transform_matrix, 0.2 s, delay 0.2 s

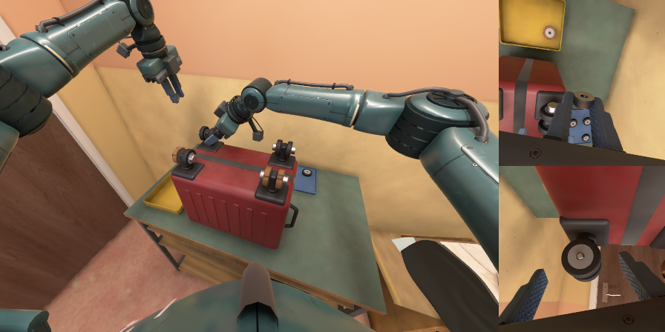R 592 128 327, 40 63 -66, -91 29 -28, 88. L 650 250 416, 27 -8 -96, 91 -30 28, 21. Base. Head 2 41. Camera 114 3 590, 76 3 -65, 3 -100 0
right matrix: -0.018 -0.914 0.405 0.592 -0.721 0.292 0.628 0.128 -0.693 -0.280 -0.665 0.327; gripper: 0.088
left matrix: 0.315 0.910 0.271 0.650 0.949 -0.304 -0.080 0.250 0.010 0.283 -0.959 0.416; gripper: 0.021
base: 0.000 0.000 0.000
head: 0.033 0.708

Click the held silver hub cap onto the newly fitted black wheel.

right matrix: -0.022 -0.920 0.392 0.564 -0.621 0.320 0.716 0.058 -0.783 -0.227 -0.578 0.374
left matrix: 0.306 0.912 0.274 0.617 0.952 -0.296 -0.077 0.187 0.011 0.285 -0.959 0.400; gripper: 0.000
